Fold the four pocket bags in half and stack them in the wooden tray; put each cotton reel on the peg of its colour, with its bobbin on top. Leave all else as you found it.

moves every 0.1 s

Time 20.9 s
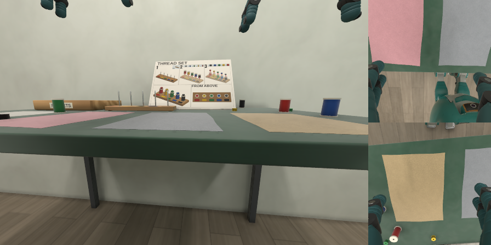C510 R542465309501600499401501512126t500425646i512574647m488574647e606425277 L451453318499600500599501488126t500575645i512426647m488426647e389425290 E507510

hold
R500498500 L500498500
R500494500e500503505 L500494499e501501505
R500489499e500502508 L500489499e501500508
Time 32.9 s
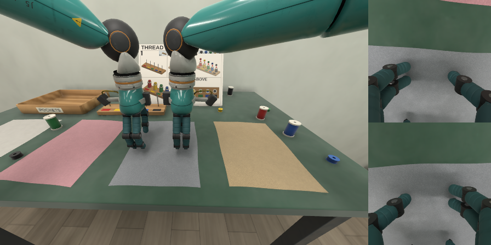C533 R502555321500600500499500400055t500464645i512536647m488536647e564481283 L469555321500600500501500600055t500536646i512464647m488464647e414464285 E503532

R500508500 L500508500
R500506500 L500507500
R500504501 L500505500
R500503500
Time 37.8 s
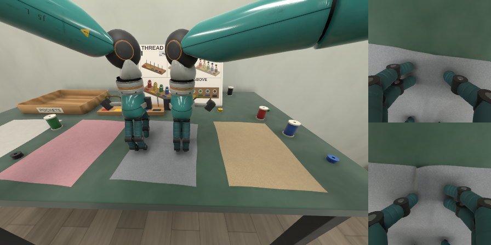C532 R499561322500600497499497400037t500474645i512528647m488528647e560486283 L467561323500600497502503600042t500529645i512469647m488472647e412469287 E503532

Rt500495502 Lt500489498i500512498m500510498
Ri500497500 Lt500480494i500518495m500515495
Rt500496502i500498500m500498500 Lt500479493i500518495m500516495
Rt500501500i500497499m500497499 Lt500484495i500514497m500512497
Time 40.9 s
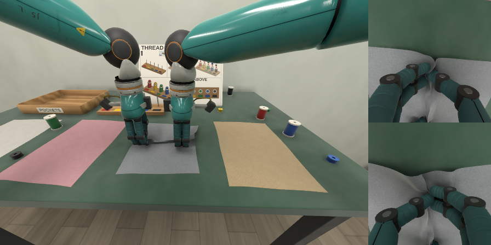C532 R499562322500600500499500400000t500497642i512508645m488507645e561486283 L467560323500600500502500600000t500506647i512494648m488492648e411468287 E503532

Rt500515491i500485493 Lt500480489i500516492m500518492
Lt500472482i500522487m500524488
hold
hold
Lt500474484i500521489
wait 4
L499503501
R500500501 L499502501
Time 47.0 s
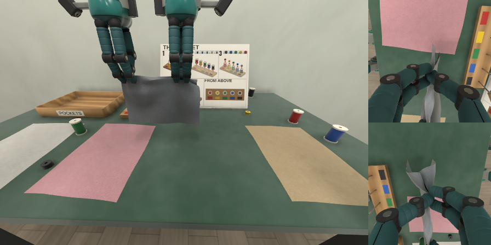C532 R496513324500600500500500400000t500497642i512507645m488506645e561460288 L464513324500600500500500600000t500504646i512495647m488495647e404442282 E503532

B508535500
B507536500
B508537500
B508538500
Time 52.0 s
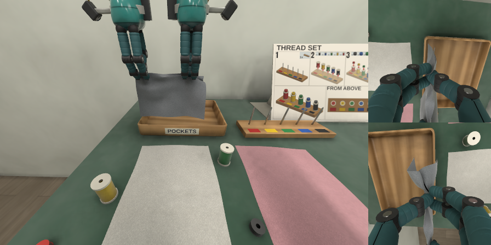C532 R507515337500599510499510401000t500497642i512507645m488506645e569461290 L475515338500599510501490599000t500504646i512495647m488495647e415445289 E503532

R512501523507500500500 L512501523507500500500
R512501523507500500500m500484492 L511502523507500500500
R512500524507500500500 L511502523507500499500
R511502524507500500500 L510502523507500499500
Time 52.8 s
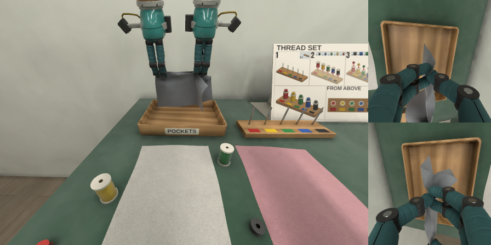C532 R516517354500596529498529404000t500497642i512507645m488506645e569462286 L483517355500596528501472596000t500504646i512495647m488495647e427449290 E503532

R500513523505500500500 L500513523506500500500
R500512522506500500500 L499513522505500500500
R500510519505500500500 L500510518504500500500
R500507514504500500500 L500508514504500500500
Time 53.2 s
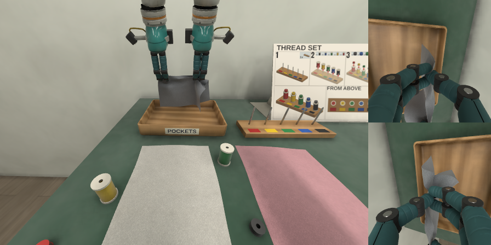C532 R515523367500594535499535406000t500497642i512507645m488506645e564467290 L483523368500594535501465594000t500504646i512495647m488495647e431455295 E503532

R500504509 L500505509
R500502504 L500502504
R500501501
hold
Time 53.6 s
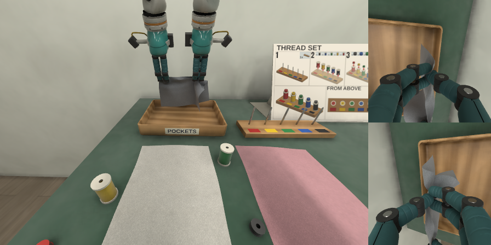C532 R515524370500593537499537407000t500497642i512507645m488506645e562468291 L483524370500593537501463593000t500504646i512495647m488495647e433456295 E503532

hold
hold
hold
hold
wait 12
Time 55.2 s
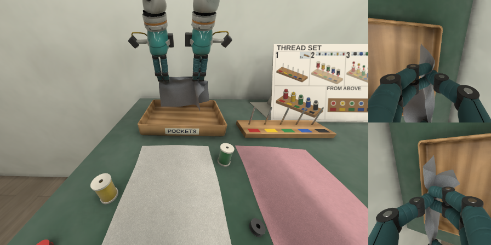C532 R515524370500593537499537407000t500497642i512507645m488506645e562468291 L483524370500593537501463593000t500504646i512495647m488495647e433456295 E503532

hold
hold
hold
hold
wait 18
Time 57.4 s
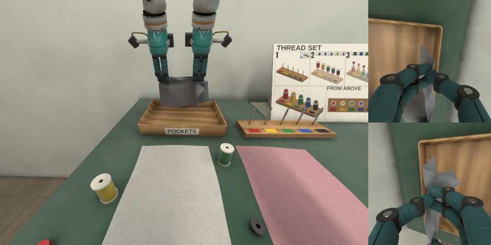C532 R515524370500593537499537407000t500497642i512506645m488506645e562468291 L483524370500593537501463593000t500504646i512495647m488495647e433456295 E503532

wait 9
Ri500485493
hold
hold
Rt500516491m500483492
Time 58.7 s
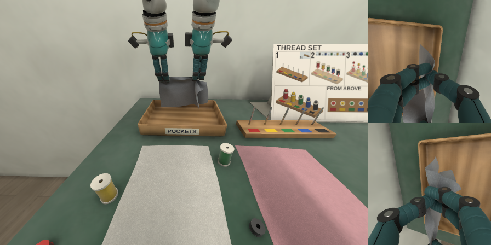C532 R515524370500593537499537407000t500499642i512501643m488507645e562468291 L483524370500593537501463593000t500504646i512495647m488495647e433456295 E503532

hold
hold
Rt500516490m500482491
Ri500489494
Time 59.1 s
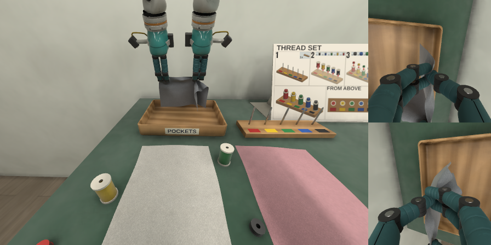C532 R515524370500593537499537407000t500499642i512501643m488507646e562468291 L483524370500593537501463593000t500504646i512495647m488495647e433456295 E503532

hold
hold
hold
hold
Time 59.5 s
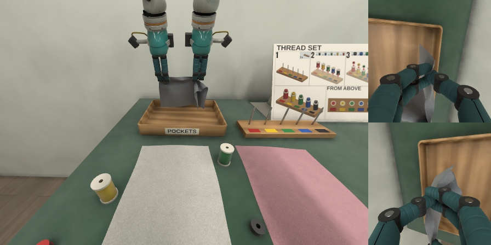C532 R515524370500593537499537407000t500499642i512501643m488507646e562468291 L483524370500593537501463593000t500504646i512495647m488495647e433456295 E503532

hold
hold
hold
hold
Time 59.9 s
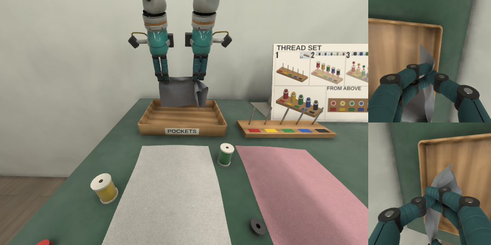C532 R515524370500593537499537407000t500499642i512501643m488507646e562468291 L483524370500593537501463593000t500504646i512495647m488495647e433456295 E503532

hold
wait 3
R501500502 L500501502
R501501504 L501501504
R502503509 L502503509
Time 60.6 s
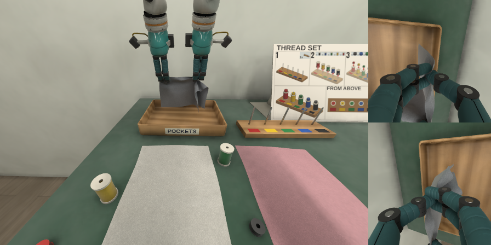C532 R516525371501593537499537407000t500499642i512501643m488507646e561468291 L483524371500593537501463593000t500504646i512495647m488495647e433456295 E503532

R503504513 L503504513
R504505516 L503506515
R504505516501500500500 L503507515
R503508511 L502508511501500500500
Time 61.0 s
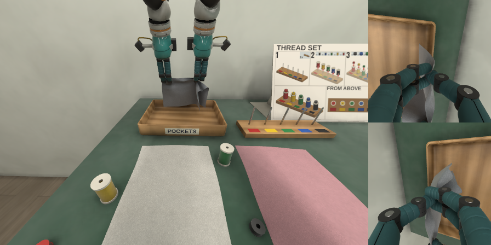C532 R517527377500593537499537407000t500499642i512501643m488507646e553469290 L485527377500593537501463593000t500504646i512495647m488495647e441461296 E503532

R502510505 L501509505
R501511499 L500511499
R500511496 L499512496
R499509493 L498509493
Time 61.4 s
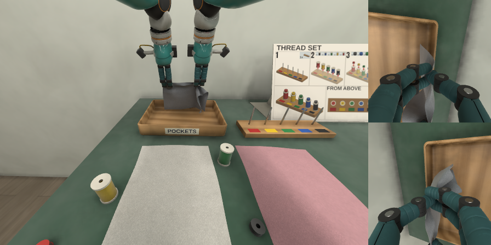C532 R517532377500593537499537407000t500499642i512501643m488507646e553472290 L485532377500593537501463593000t500504646i512495647m488495647e441463296 E503532

R497508491e513500501 L497507491
R497507490 L497507490
R497507489 L497507490
R498507490 L497506490
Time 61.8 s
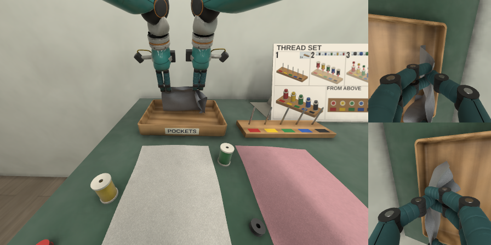C532 R516535373501593538499538407000t500499642i512501643m488507646e558472290 L483534373500593538501462593000t500504646i512495647m488495647e436463296 E503532

R498506491 L497505491
R498504493 L498504494
L499502497
hold
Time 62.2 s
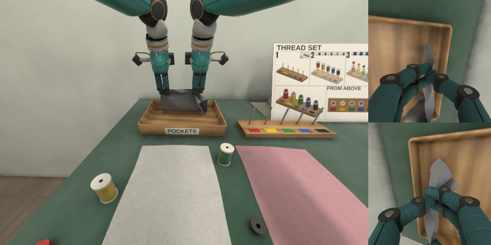C532 R515536370501593538499538407000t500499642i512501643m488507646e561473290 L483536371500593538501462593000t500504646i512495647m488495647e434462296 E503532

hold
hold
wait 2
Re500507499
Re500514498
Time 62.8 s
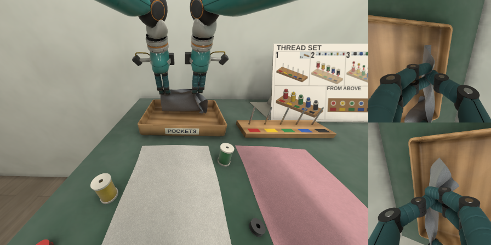C532 R515536370500593538499538407000t500499642i512501643m488507646e561474290 L483536370500593538501462593000t500504646i512495647m488495647e434462296 E503532

Re500517498
R500500500e499517498
Re497517497
Re496516496
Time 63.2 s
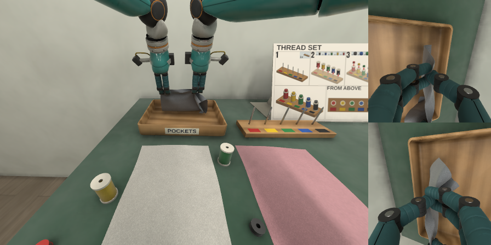C532 R515536370500593537499537407000t500499642i512501643m488507646e560481289 L483536370500593538501462593000t500504646i512495647m488495647e434462296 E503532

Re495515496
R500500501e495512497
R501498501e497506499 L500499500
R500496501 L500496501499500500500
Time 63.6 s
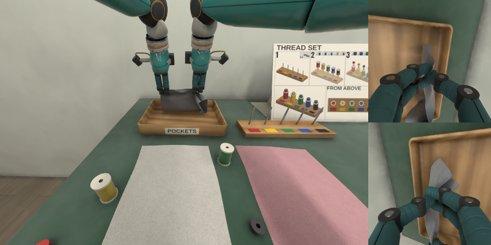C532 R515536370500593537499537407000t500499642i512501643m488507646e558486288 L483536370500593537501463593000t500504646i512495647m488495647e434462296 E503532

R500492503499500500500 L500491503
R500489504498500500500 L500489504498500500500
R501487505498500500500 L500487505498500500500
R501487506498500500500 L501488507498500500500
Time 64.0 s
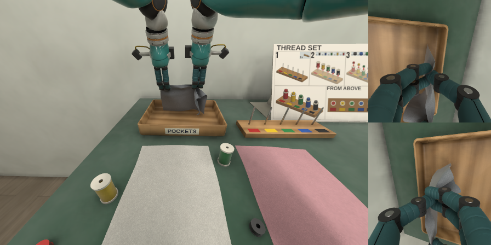C532 R515532372500594535499535406000t500499642i512501643m488507646e556482289 L483531372500594535501465594000t500504646i512495647m488495647e435461296 E503532

R503489508 L502489508
R505490510499500500500 L504491509499500500500
R506491511 L505492510499500500500
R506492512 L506493511
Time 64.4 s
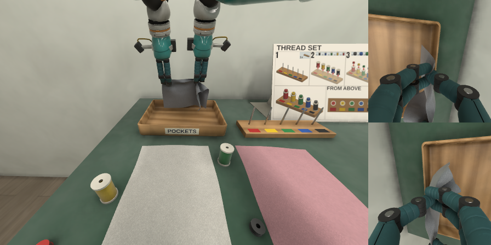C532 R517527376500594533499533406000t500499642i512501643m488507646e550476289 L485527376501594533501467594000t500504646i512495647m488495647e441461296 E503532

R506493512 L505493511
R505494508499500500500e468477495 L504494509
R504497503e478485496 L502496505
R503500500500500499500e492495498 L501499502499500501500
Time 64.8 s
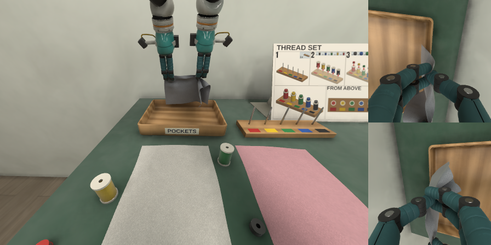C532 R519525379499595532499532405000t500499642i512501643m488507646e539468288 L486525379501594533501467594000t500504646i512495647m488495647e448462296 E503532

Re499499499
L500500501500500500500
L499501500
hold
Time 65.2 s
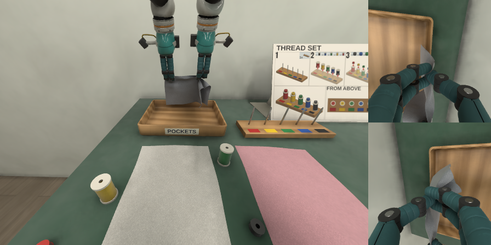C532 R520524375500595533499533405000t500499642i512501643m488507646e539467283 L487524376501595532502468595000t500504646i512495647m488495647e450462292 E503532

hold
hold
hold
hold
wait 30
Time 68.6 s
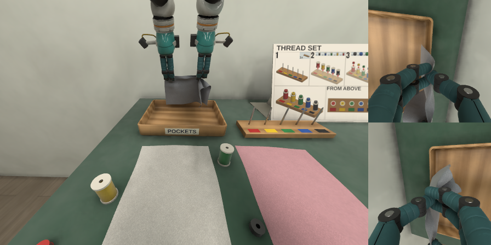C532 R519525379500595533500533405000t500499642i512501643m488507646e539468288 L487525379500595532501468595000t500504646i512495647m488495647e450463296 E503532

R500500500e508506502 L499500499
R499500500501498499500e517514503 L499500498501500500500
R500501497503495498500e530525504 L500501496503500500500
R501501494504493498500 L500501494504500500500
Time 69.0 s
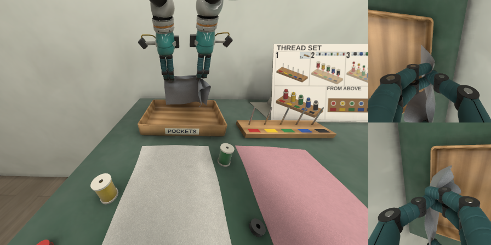C532 R519525378501593535505535407000t500499642i512501643m488507646e546474289 L487525378500594535501465594000t500504646i512495647m488495647e447462296 E503532

R501502490504492497500 L500502492505500500500
R500504490504490496500 L500504491505500500500
R500502493504488495500 L499502492
R500501496502487495500 L499500496501500500500
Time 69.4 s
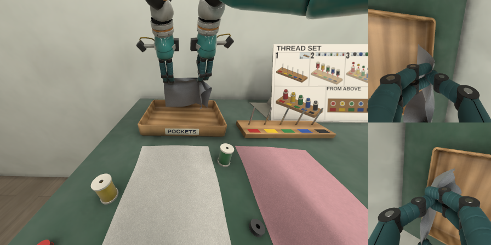C532 R519526375500591541522540411000t500499642i512501643m488507646e557483289 L486526375500591540501460591000t500504646i512495647m488495647e439459296 E503532

R500501498500487495500 L500500499
R500500500500488494500
R500500500500488494500
R500500500500487494500
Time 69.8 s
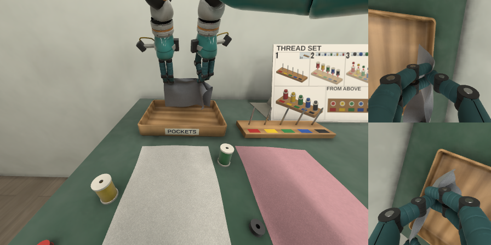C532 R519527375500591541541537417000t500499642i512501643m488507646e558483288 L486526375500591540501460591000t500503646i512495647m488495647e439459296 E503532

R500500500500488495500
R499499500500489495500e506488503
R499500500500491496500e509480504
R501500500500494497500e507482503
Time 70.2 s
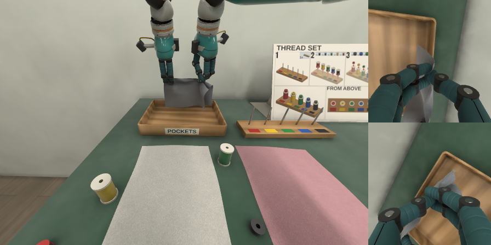C532 R519526375501591541555534424000t500499642i512501643m488507646e561478290 L487526375500591540501460591000t500503646i512495647m488495647e439459296 E503532

hold
hold
hold
hold
hold
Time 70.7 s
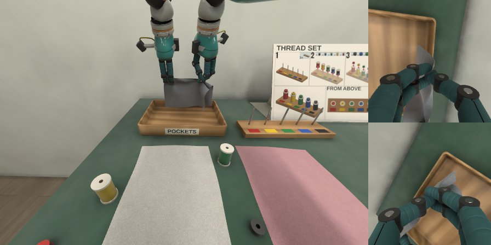C532 R519526375500591541556533425000t500499642i512501643m488507646e561476290 L487526375500591540501460591000t500503646i512495647m488495647e439459296 E503532

hold
R500501501 L500500501501500500500
R501501502501500500500 L500501502
R501501505503501501500 L501502505503500500500
R502502508504502501500 L502502508504500500500
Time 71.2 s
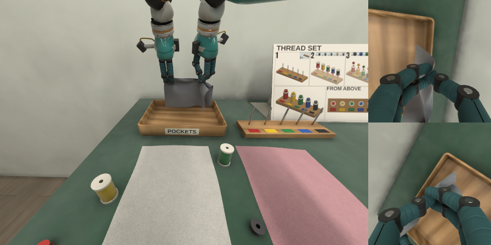C532 R519526376500590543556535425000t500499642i512501643m488507646e561477290 L487526376500591543501457591000t500503646i512495647m488495647e439459296 E503532

R500504508504502501500 L500503508504500500500
R497505507503501501500 L497505507503499500500
R494507503502501500500 L494507503502499500500
R492507500 L492508500
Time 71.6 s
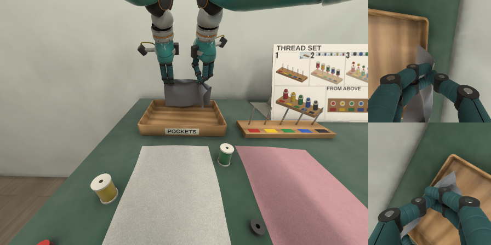C532 R519528375501588547553539425000t500499642i512501643m488507646e559477285 L486527375500589546501454589000t500503646i512495647m488495647e439460292 E503532

R491508498500500500500 L491508498
R491508496 L491508496
R492508494499500500500 L491507495499500499500
R492507493 L492507494
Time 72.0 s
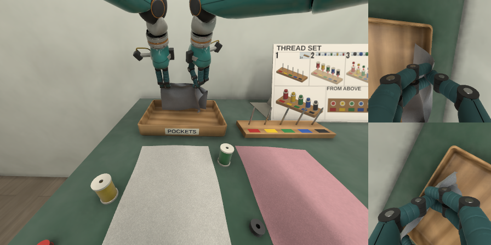C532 R515532377500589546554539425000t500499642i512501643m488507646e557480289 L482532377500589546500454589000t500503646i512495647m488495647e435462296 E503532

R493507493499500500500 L493507493499500500500
R494507492 L494508491
R496508491499500500500 L496508491499500500500
R499509490 L498508490
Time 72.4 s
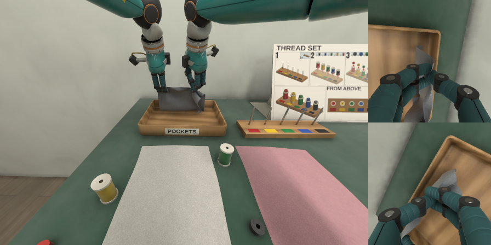C532 R512535374501589545554538425000t500499642i512501643m488507646e558482289 L479535374500589545500455589000t500503646i512495647m488495647e431462295 E503532

R500509490 L499509490
R500508490499500500500 L499509490499500500500
R499508490 L499508491
R499508490 L499508491
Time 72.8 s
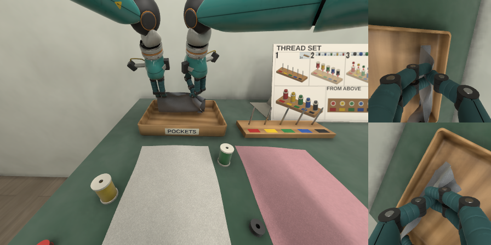C532 R512538365501590544553537424000t500499642i512501643m488507646e561484284 L480538366501590544501456590000t500503646i512495647m488495647e428461291 E503532

R500508491e508503499 L500508491
R500508492499500500500e507502500 L500507491499500500500
R500505495e504502500 L500505494
R500503497e502502499 L499503497
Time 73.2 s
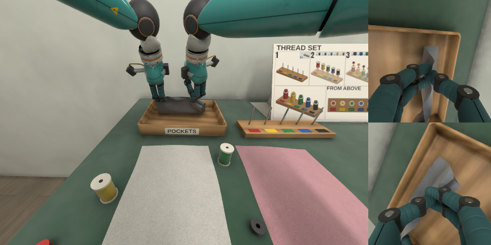C532 R512541362501590544553537424000t500499642i512501643m488507646e564485284 L480541363501590544501456590000t500503646i512495647m488495647e426462291 E503532

R500500499
hold
hold
hold
